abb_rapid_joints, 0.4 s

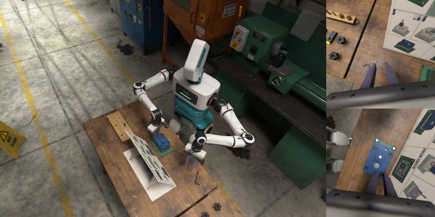R joints 90 11 -85 85 -90 95 -19, 458 3 974, 0 0 -100, 100 6 0, 19. L joints 82 68 -73 115 -106 89 58, 488 341 1000, 33 8 -94, 22 -98 0, 32. Torso joints 380. Base. Camera 1111 630 2310, -50 -44 -75, -69 72 4
T_ROB_R: MoveAbsJ [90.3,10.7,-85.2,85.2,-90.3,94.8,-18.7], vmax, fine, tool0;
T_ROB_R: g_MoveTo 18.9;
T_ROB_L: MoveAbsJ [82.2,67.9,-73.4,114.6,-105.8,89.4,57.7], vmax, fine, tool0;
T_ROB_L: g_MoveTo 31.9;
Set_torso [379.7];
Set_base [0.0,0.0,0.0];

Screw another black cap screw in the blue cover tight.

T_ROB_R: MoveAbsJ [90.3,10.9,-85.2,85.2,-90.2,94.7,-73.5], vmax, fine, tool0;
Set_base [0.1,0.0,0.0];
